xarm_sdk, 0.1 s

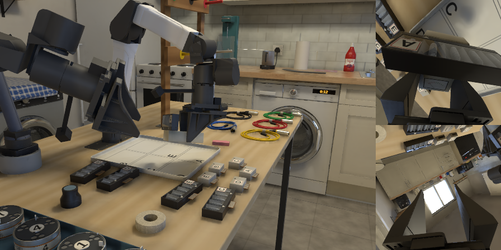R 386 -33 176, 71 58 -39, -51 81 28, 58. L 378 213 83, 9 -25 -96, -67 70 -25, 56. Camera 738 -531 336, -41 87 -26, 90 43 2
right.set_servo_cartesian([386.3, -33.2, 175.7, 144.3, 61.2, 179.7])
right.set_gripper_position(659)
left.set_servo_cartesian([378.3, 212.7, 82.7, -165.5, -6.1, -138.0])
left.set_gripper_position(629)

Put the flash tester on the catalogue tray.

right.set_servo_cartesian([384.6, -52.5, 171.4, 153.8, 58.9, 190.3])
left.set_servo_cartesian([355.7, 219.2, 61.5, -172.1, -2.9, -141.8])
left.set_gripper_position(516)
